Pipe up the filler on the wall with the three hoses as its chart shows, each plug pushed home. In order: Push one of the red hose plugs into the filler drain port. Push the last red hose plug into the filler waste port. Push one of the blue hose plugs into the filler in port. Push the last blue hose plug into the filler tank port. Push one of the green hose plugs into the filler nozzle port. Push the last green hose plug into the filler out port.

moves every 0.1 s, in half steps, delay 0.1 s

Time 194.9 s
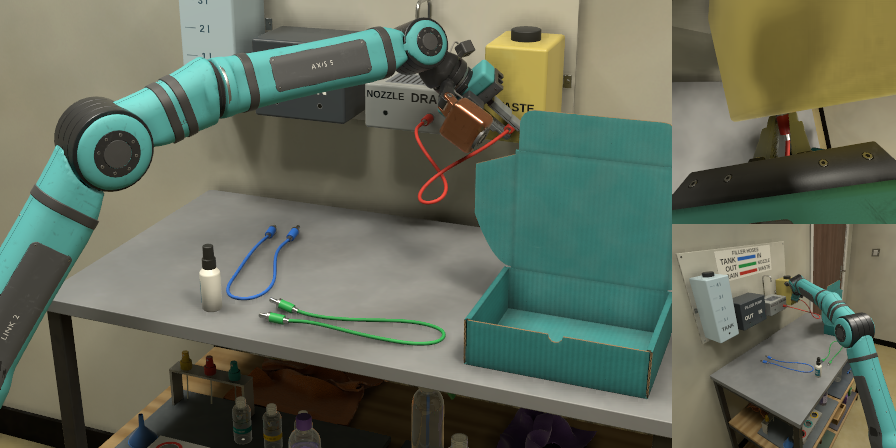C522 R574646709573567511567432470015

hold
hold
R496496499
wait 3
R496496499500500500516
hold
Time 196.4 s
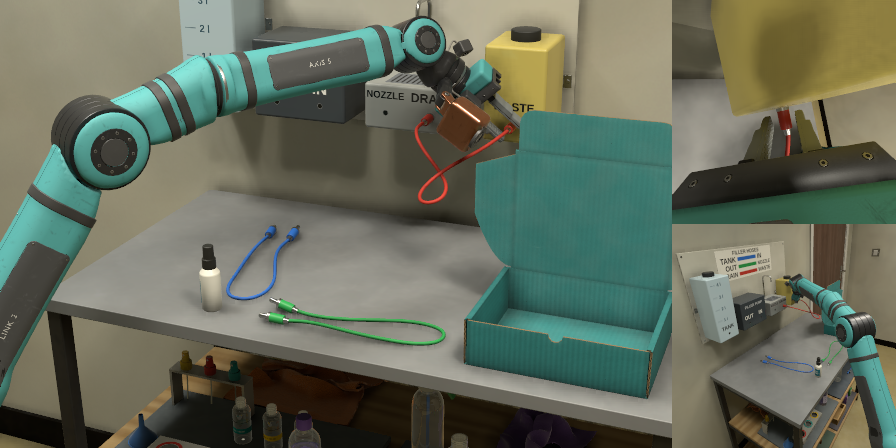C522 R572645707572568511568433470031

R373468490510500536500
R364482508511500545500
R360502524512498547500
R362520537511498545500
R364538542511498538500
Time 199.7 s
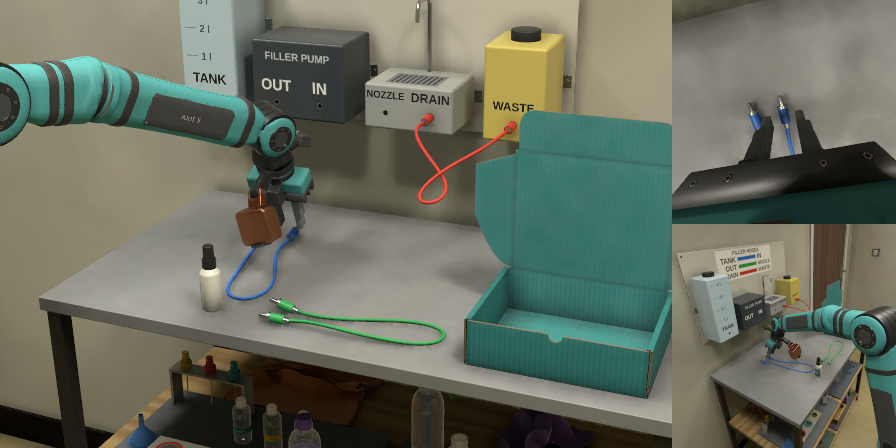C522 R475699738514591538593500465031

R500524504
R499518504
R499510502
hold
hold
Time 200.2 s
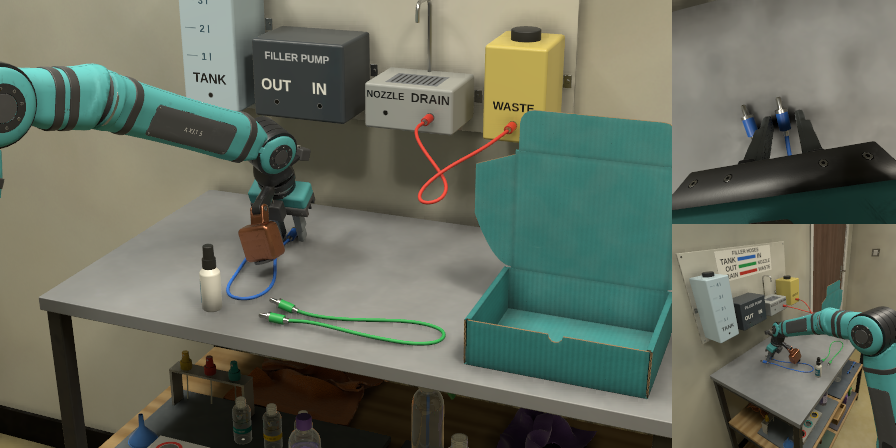C522 R475706739515591540594500466031

R498498499500500500469
hold
hold
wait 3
R499488497
R498468495
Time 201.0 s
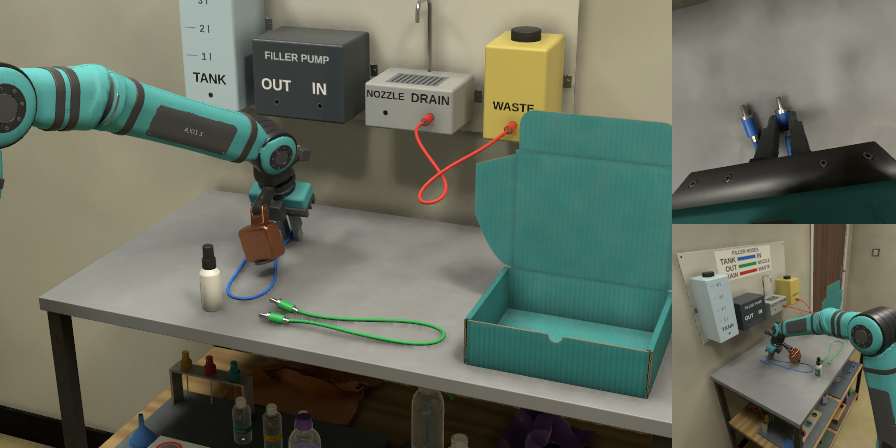C522 R475706739515591540594500466014

R496450494
R496442494
R497454497
R499474497
R498492499
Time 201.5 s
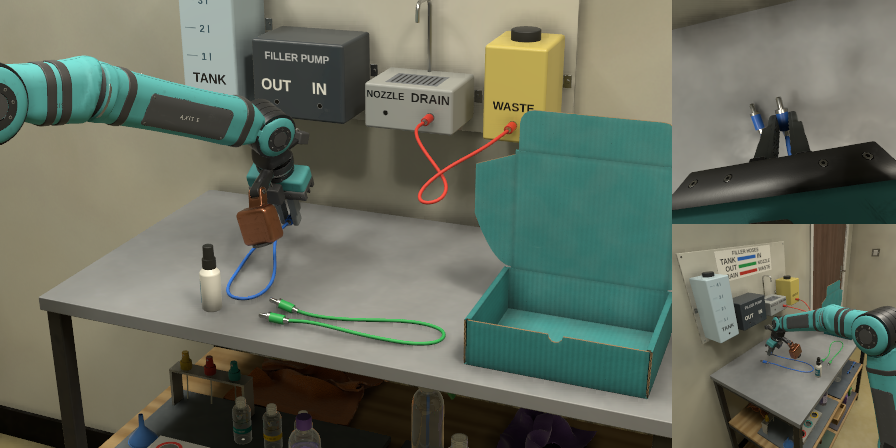C522 R475696738515591540594500466014

hold
hold
R499470497498500499500
R500438494496502499500
R502402484491504495500
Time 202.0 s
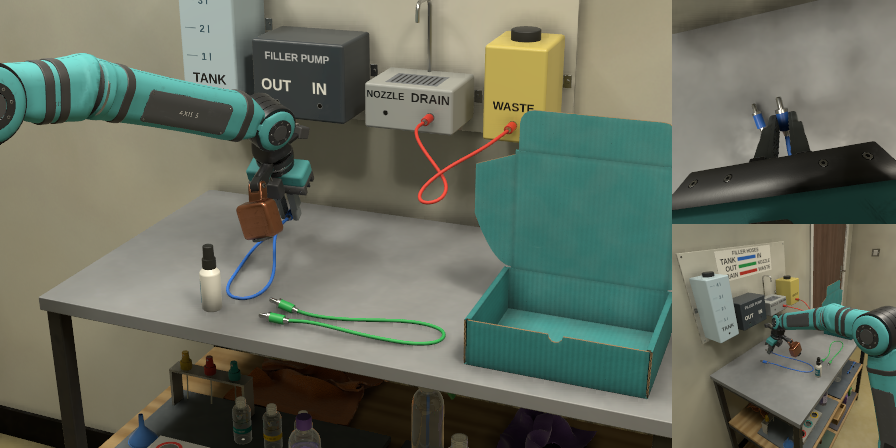C522 R475693738515591539594500466014

R504382472486506492500
R508370462482506491500
R511366455479508492500
R513370460480508497500
R517376472481508499500
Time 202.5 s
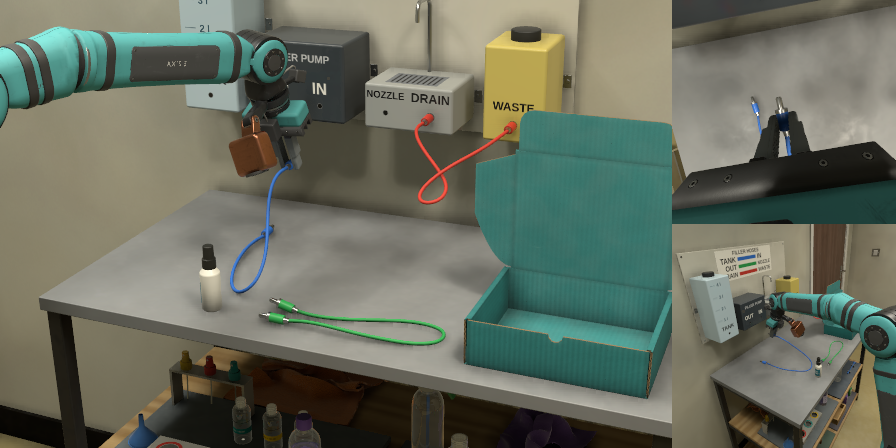C522 R477664730521594526592490461014

R525402507485504501500
R531432537491502501500
R531462553495502502500
R523478547
R512490530500500500500
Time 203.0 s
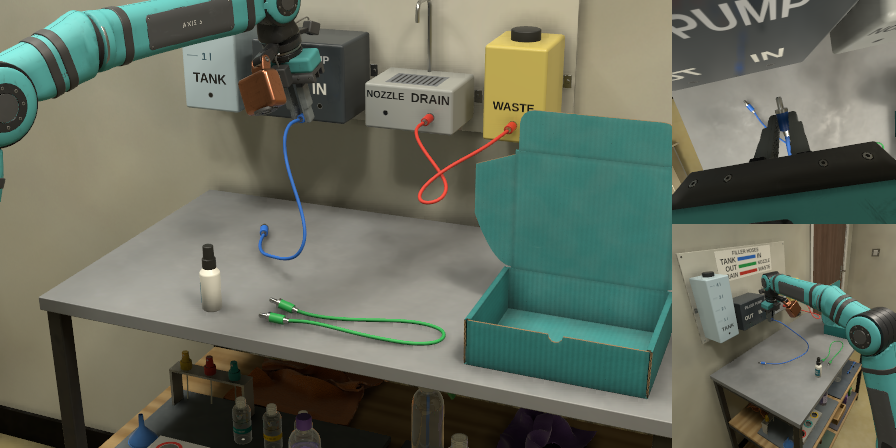C522 R483646735521596516590487459014

hold
hold
hold
hold
hold
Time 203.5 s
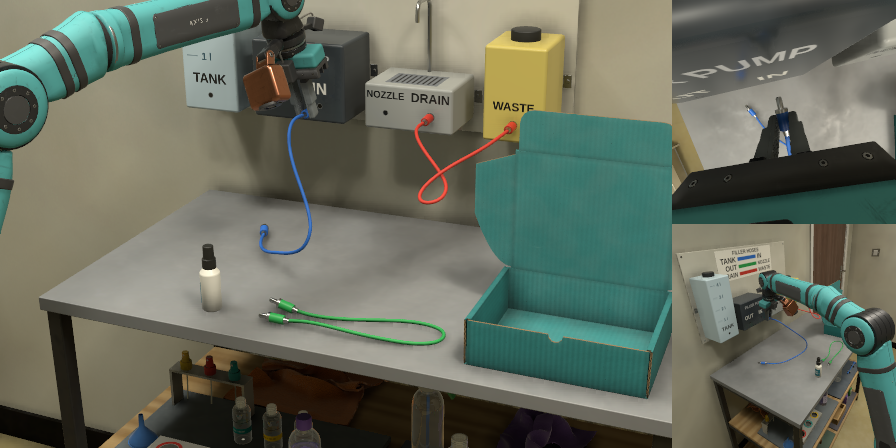C522 R484645738521596517591487460014

hold
R502494507503500497500
R507494516508500497500
R507494520
R506496517503498497500
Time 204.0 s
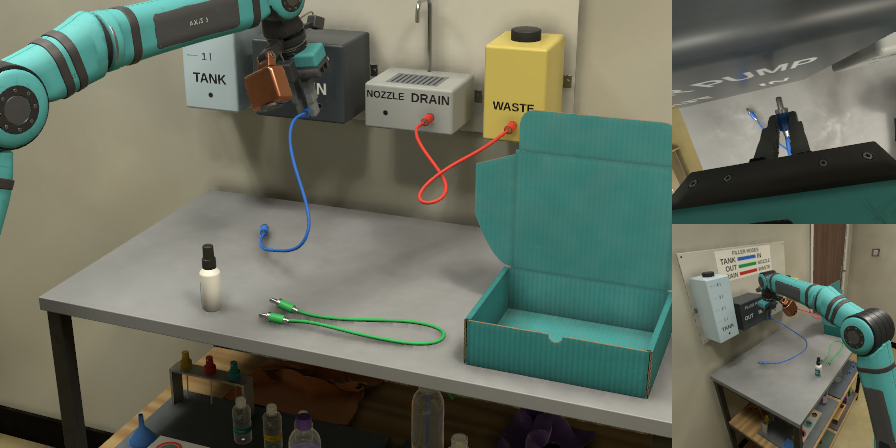C522 R485645740522596519590487459014

R504498517
R505498515
R505498515
R506498513502500501500
R506498513
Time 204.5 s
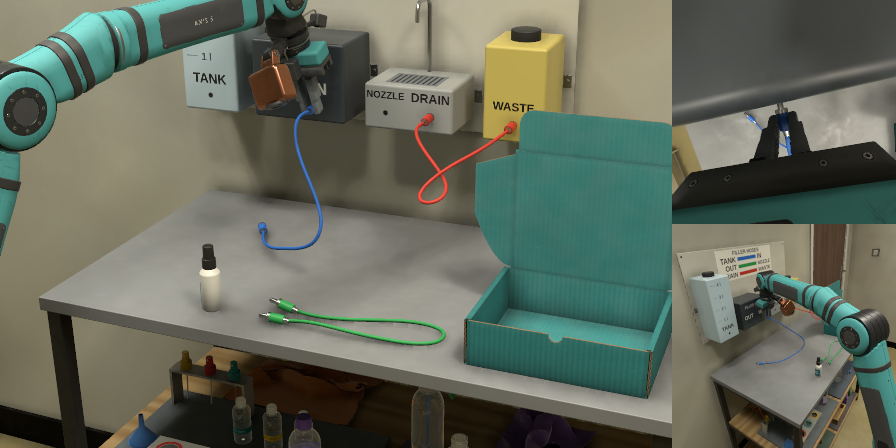C522 R487645743523596519591487460014

hold
hold
R501498503
R499500497503502497500
R498502495
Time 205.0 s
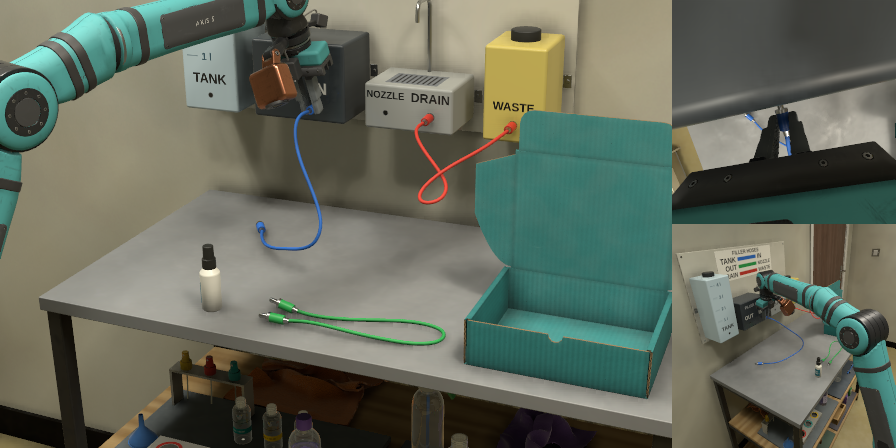C522 R487645743522596520591487460014

R498504495
R499500497
R500496504
R503496510
R504498512
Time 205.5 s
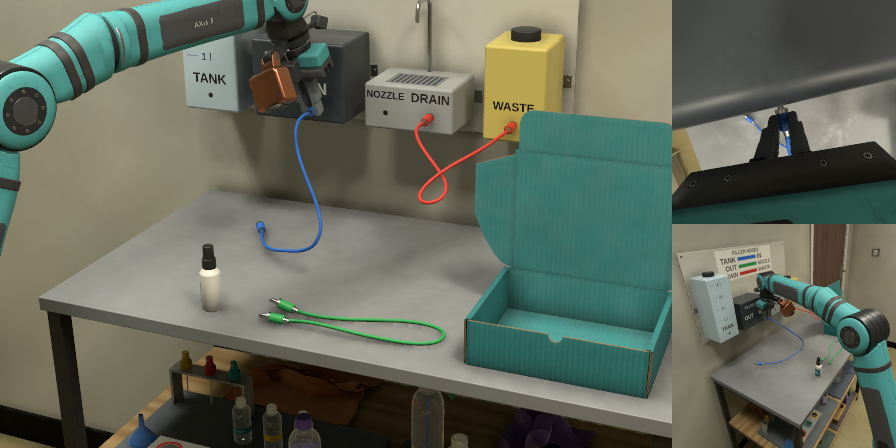C522 R487646743523595520590487459014

R503498508501500498500
hold
R502500505503500499500
hold
hold
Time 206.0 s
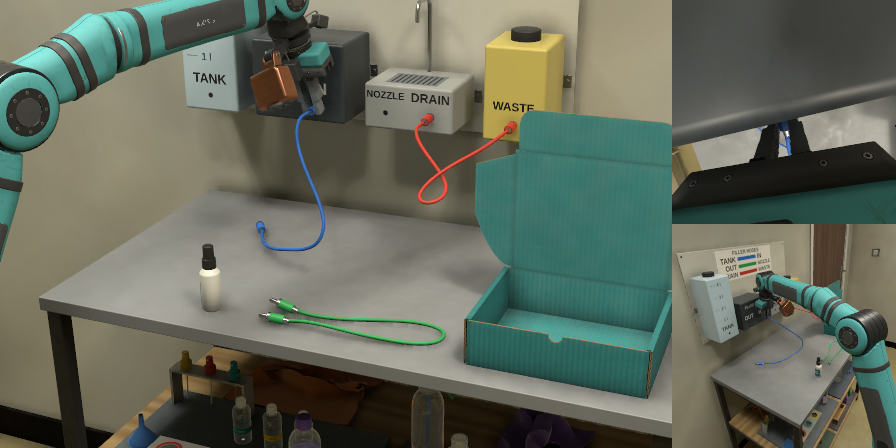C522 R487646744523595520591487460014

R505500510
R509498516503500499500
R509498521503500497500
R510500523506500496500
R512500524
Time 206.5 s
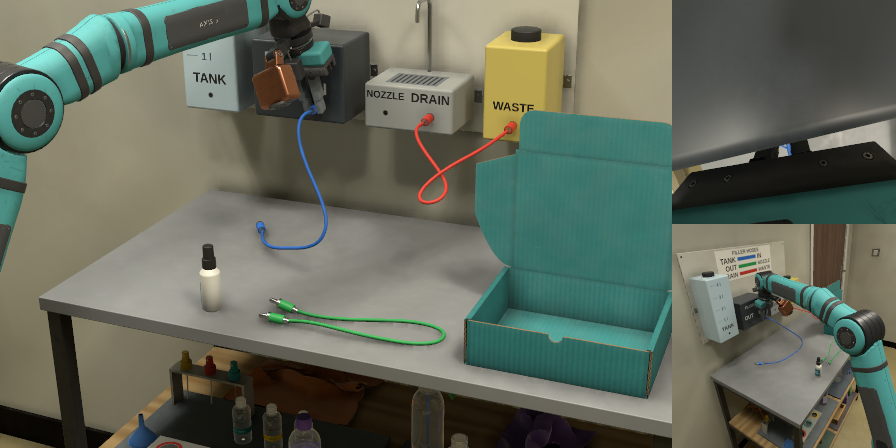C522 R488646745522595520591487460014

R511500521
hold
hold
R505500508506500496500
R502500501503500497500
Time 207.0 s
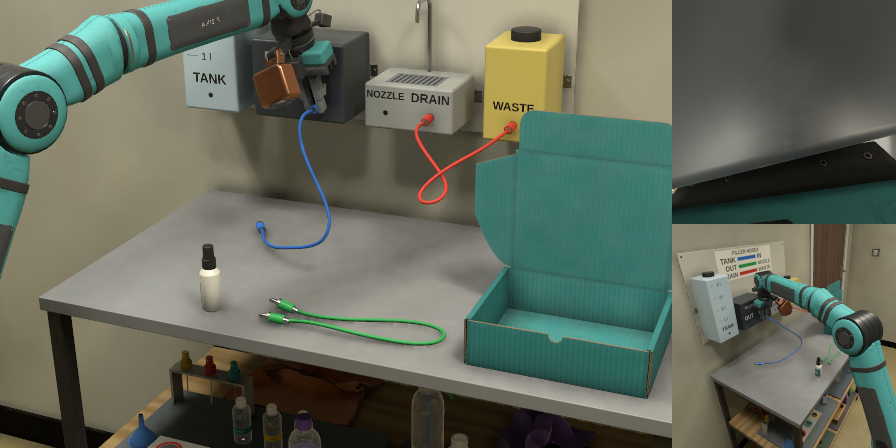C522 R488646746522596520591487460014

R498500495501500498500
R497500492
R495500492
hold
hold
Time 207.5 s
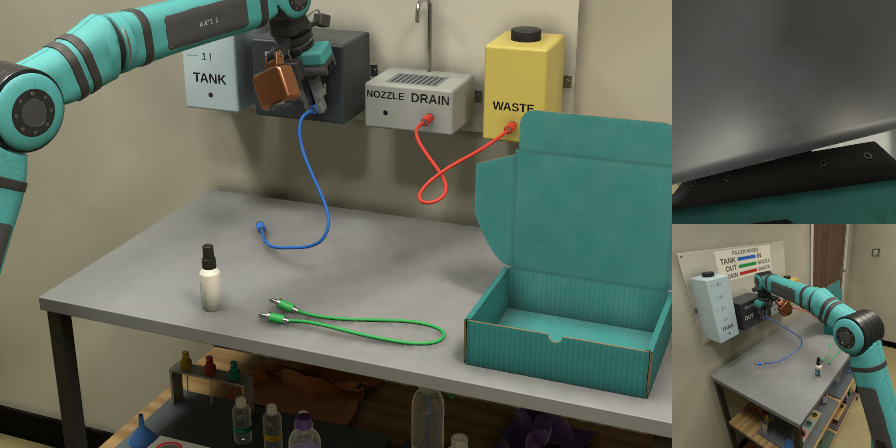C522 R488646746523595521590487459014

hold
R497496497500500500500 B500500500
hold
hold
hold
R498496499
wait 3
R498496499500500500517
hold
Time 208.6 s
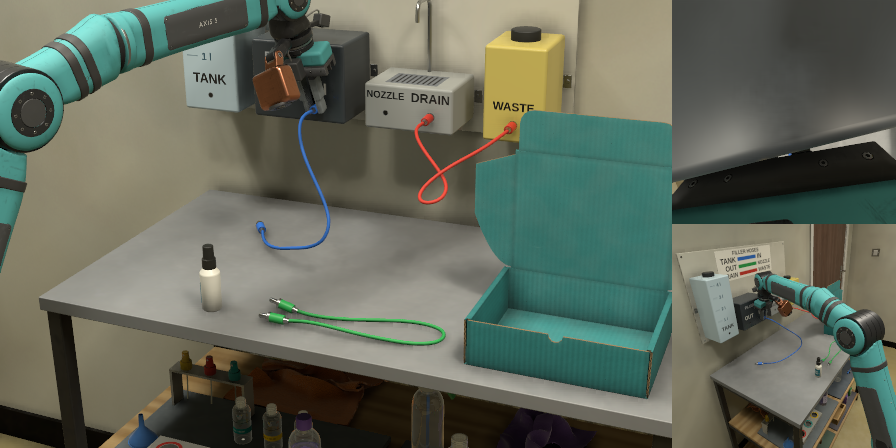C522 R488646746523595521590487459014

hold
hold
hold
R487488484497498501500
R473474464497494501500
R446480451501484498500
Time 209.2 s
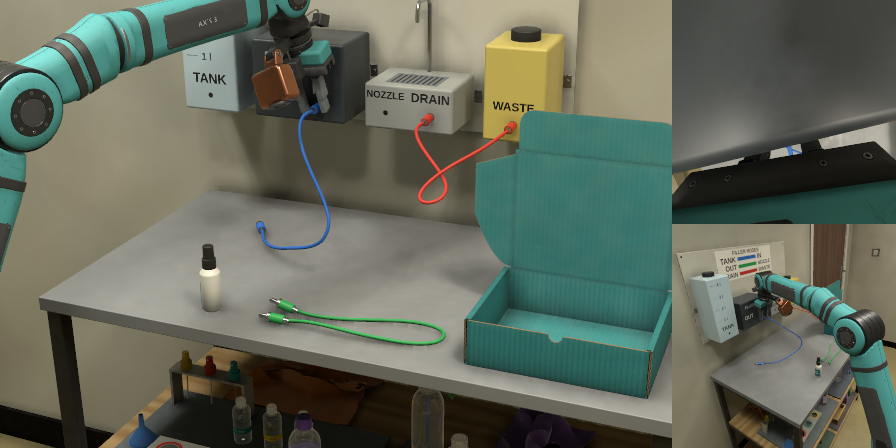C522 R487645745523595520591487460031

R420508457503472493500
R408554473505462493500
R413590492504456495500
R428618504506456502500
R438626511506458511500
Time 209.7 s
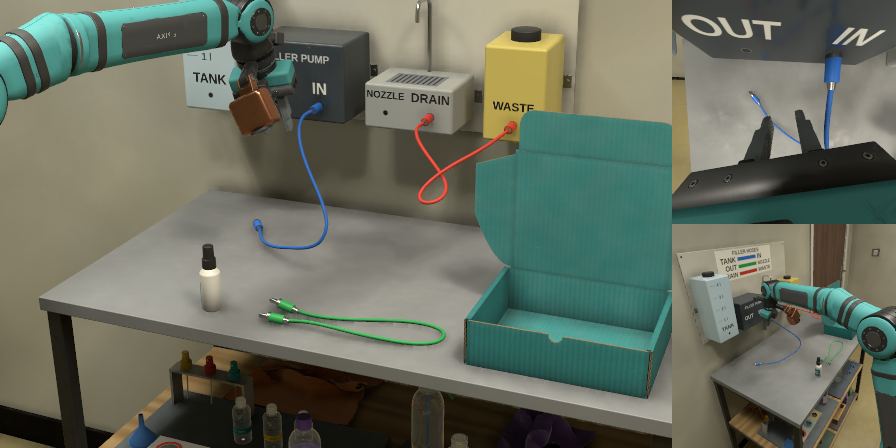C522 R469655738520594529598484486031

R449628510508462518500
R456628513507464520500
R471620521508470518500
R484604530508478514500
R496578533505486510500
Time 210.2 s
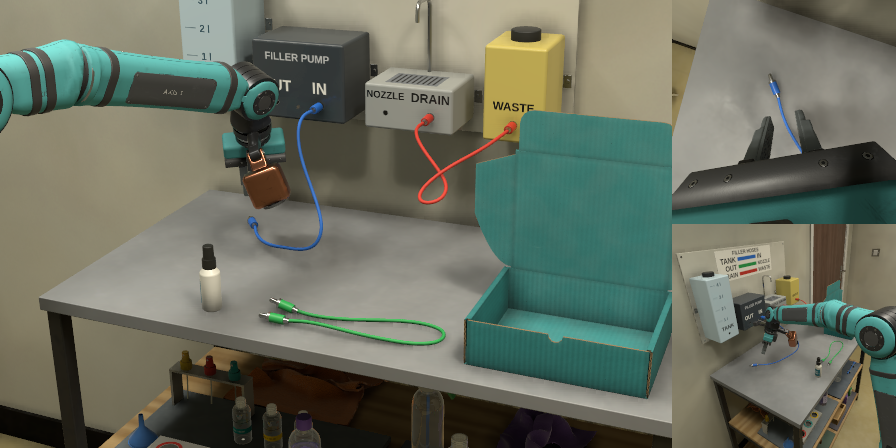C522 R459686742498593538599497515031

R501554530502492505500
R504530523
R502512511
hold
hold
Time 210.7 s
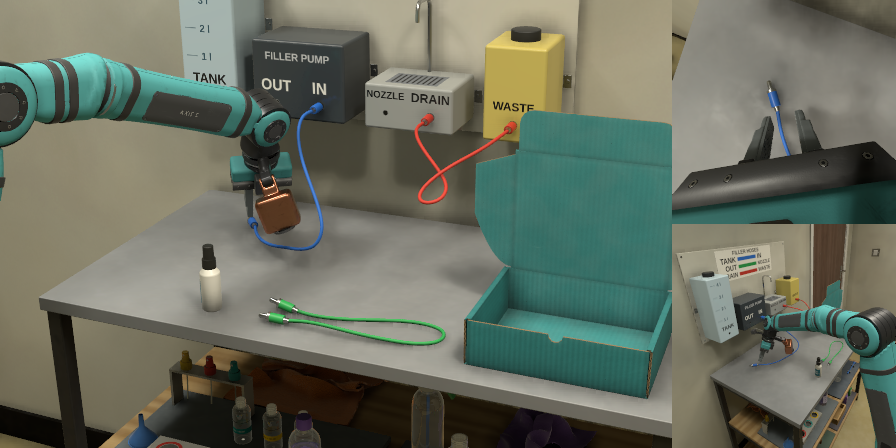C522 R459696748493592539598500520031

hold
R497498501
R489504513
R479510526
R477520532
R480526531
R486530520
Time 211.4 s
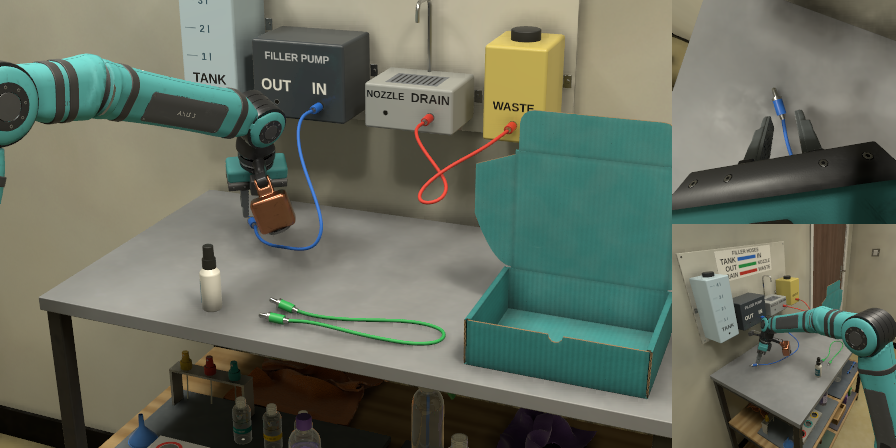C522 R457698752493592539598500520031

R489530513
R493524506
R497518503
hold
R500502500
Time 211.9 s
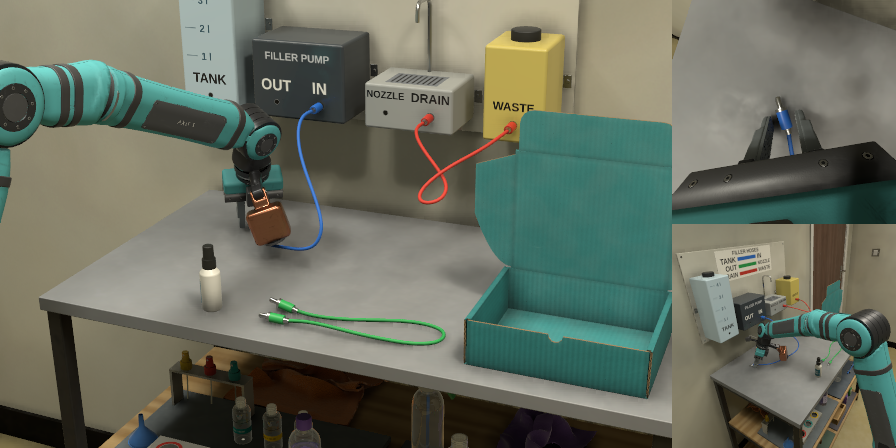C522 R455705756493592539598500519031

hold
R500500500500498500469
hold
hold
hold
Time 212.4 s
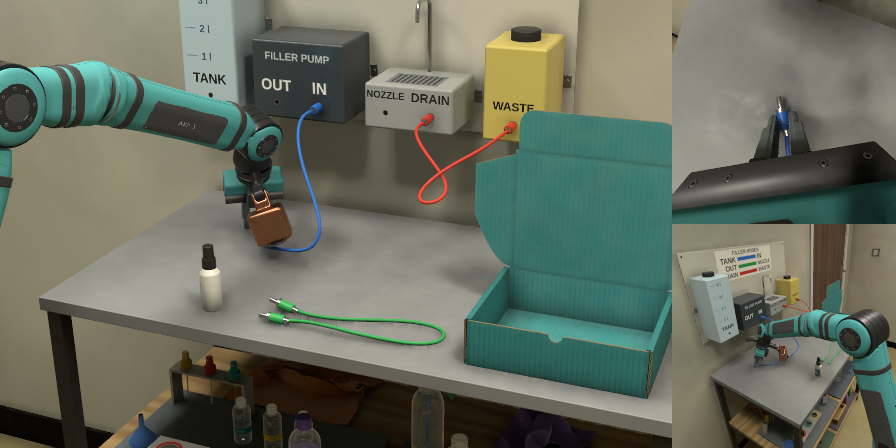C522 R455706756492592539598500520014

R499488497
R499468497
R498450495
R498442495
R500454496
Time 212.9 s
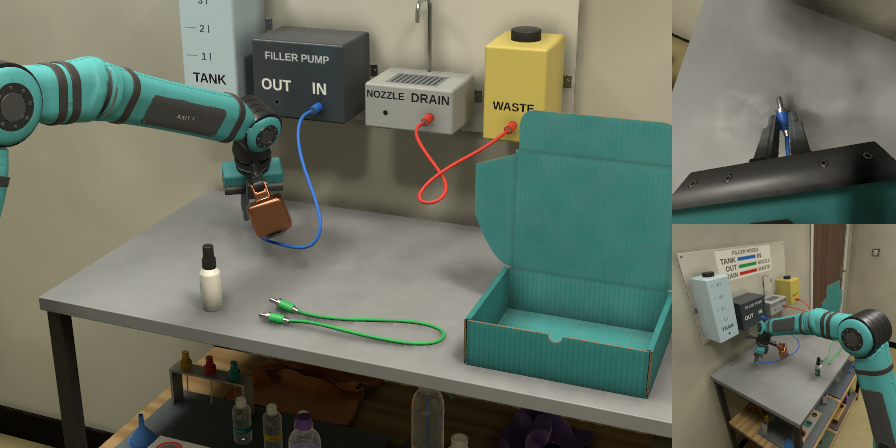C522 R455700755492592539598500520014

hold
R500492500
hold
hold
hold
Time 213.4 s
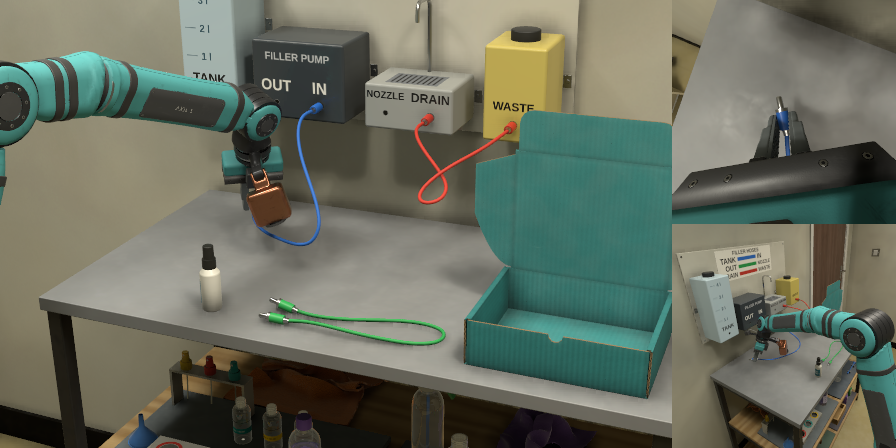C522 R455696755492592539598500520014

hold
R486486475500504500500
R468472456500508500500
R445446453499518497500
R427430472496530494500
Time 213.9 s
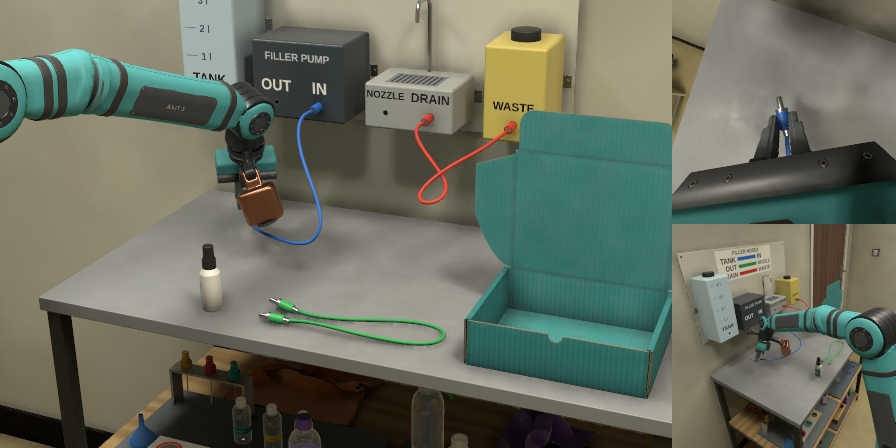C522 R451693750494592539599500517014

R423414505495540496500
R425402527499544504500
R433394524505544521500
R441386508512540537500
R450378496516536547500
